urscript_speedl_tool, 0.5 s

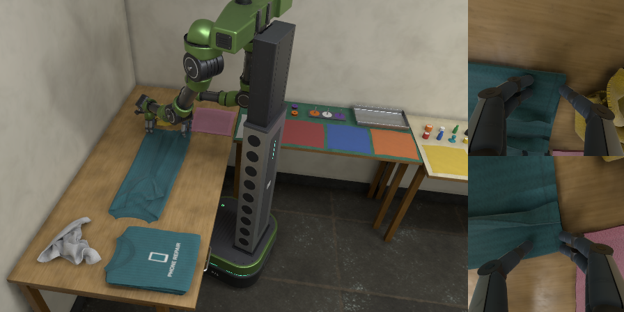R -218 1326 1738, 0 100 0, 21 0 98, 40, tips 0 -29 145, 12 28 147, -12 28 147. L -422 1326 1763, 0 100 0, 8 0 100, 40, tips 0 29 145, 12 -28 147, -12 -28 147. Base. Camera 2113, 3 65 76, 100 -5 0

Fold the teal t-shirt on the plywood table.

speedl(in_tool([0.001, 0.000, 0.006, 0.00, 0.00, -0.02]), a=5) # right
rq_move(174) # right
set_thumb([0.000, 0.000, 0.000]) # right
set_index([0.000, 0.000, 0.000]) # right
set_middle([0.000, 0.000, 0.000]) # right
speedl(in_tool([0.001, 0.001, 0.006, 0.00, 0.00, 0.00]), a=5) # left
rq_move(174) # left
set_thumb([0.000, 0.000, 0.000]) # left
set_index([0.000, 0.000, 0.000]) # left
set_middle([0.000, 0.000, 0.000]) # left
set_base([0.000, 0.000, 0.000])
